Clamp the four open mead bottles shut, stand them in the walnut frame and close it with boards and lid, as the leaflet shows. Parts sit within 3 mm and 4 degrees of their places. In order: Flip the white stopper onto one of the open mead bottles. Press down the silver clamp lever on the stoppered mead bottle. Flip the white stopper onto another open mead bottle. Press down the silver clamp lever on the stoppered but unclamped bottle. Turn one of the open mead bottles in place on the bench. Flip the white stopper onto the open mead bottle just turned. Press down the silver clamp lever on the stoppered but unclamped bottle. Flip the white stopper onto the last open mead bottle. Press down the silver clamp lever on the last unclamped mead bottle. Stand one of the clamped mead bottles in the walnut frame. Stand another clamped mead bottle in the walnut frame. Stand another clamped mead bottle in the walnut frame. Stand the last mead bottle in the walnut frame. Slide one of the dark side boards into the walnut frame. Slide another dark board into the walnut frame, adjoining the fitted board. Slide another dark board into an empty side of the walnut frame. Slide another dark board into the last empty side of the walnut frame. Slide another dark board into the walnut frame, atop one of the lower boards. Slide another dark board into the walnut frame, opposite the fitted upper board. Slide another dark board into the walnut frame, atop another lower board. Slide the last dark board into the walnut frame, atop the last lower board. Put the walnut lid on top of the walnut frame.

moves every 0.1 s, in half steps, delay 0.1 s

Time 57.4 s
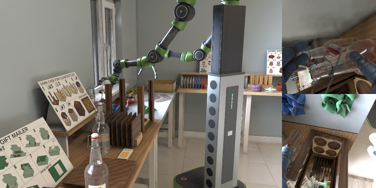C512 R513578823478591464598521494126t500425645i512574646m488574646e622534807 L420596768433549444538587531069t500544645i512458646m488457646e525531754

L464514460
L470496469
L478486478
L488474488
L493466495
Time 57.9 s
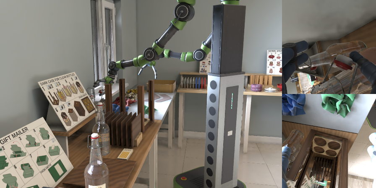C512 R513578823478591464598521494126t500425645i512574646m488574646e622535807 L413597762433550444538587531070t500544645i512458646m488457646e520528753

L496462501
L496460503
L498460502
L500460502
L502460502t500500501
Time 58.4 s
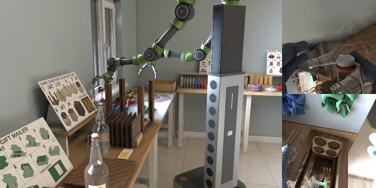C512 R513578823479591464598521494126t500425645i512574646m488574646e622535807 L412589762433550445538587531070t500544645i512458646m488457646e520528753

L504460499
L506460497
L509462494
L513464494500500500500
L515466491
